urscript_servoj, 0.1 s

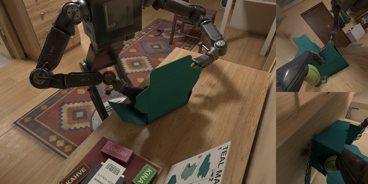R joints 24 47 -64 121 -1 -38 -34, 456 -103 36, 88 -10 -46, -1 97 -23, 0, tips 16 41 123, 19 54 125, 8 51 124, -10 43 56, -22 42 51. L joints 45 58 -60 84 143 -64 -95, 450 191 98, 1 -56 -83, -1 83 -56, 41, tips 15 -19 124, 24 -74 125, 7 -76 126, -10 -40 66, -21 -39 59. Torso joints 400. Base. Camera 1006 -491 752, -62 41 -67, 57 82 -3
servoj([0.4166, 0.8270, -1.1147, 2.1107, -0.0123, -0.6679, -0.5933]) # right
rq_move(255) # right
set_thumb([0.016, 0.041, 0.123]) # right
set_index([0.019, 0.054, 0.125]) # right
set_middle([0.008, 0.051, 0.124]) # right
set_ring([-0.010, 0.043, 0.056]) # right
set_little([-0.022, 0.042, 0.051]) # right
servoj([0.7815, 1.0052, -1.0472, 1.4675, 2.4902, -1.1134, -1.6597]) # left
rq_move(146) # left
set_thumb([0.015, -0.019, 0.124]) # left
set_index([0.024, -0.074, 0.125]) # left
set_middle([0.007, -0.076, 0.126]) # left
set_ring([-0.010, -0.040, 0.066]) # left
set_little([-0.021, -0.039, 0.059]) # left
set_torso([0.400])
set_base([0.000, 0.000, 0.0000])

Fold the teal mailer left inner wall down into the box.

servoj([0.3489, 0.8094, -1.0844, 2.0721, -0.1389, -0.6128, -0.5691]) # right
set_thumb([0.019, 0.071, 0.107]) # right
set_index([0.020, 0.038, 0.118]) # right
set_middle([0.005, 0.040, 0.117]) # right
set_little([-0.021, 0.042, 0.051]) # right
servoj([0.7888, 0.9617, -1.0587, 1.4937, 2.4538, -1.0741, -1.6239]) # left
rq_move(147) # left
set_index([0.023, -0.074, 0.125]) # left
set_middle([0.007, -0.075, 0.126]) # left
set_base([0.000, 0.000, -0.0002])
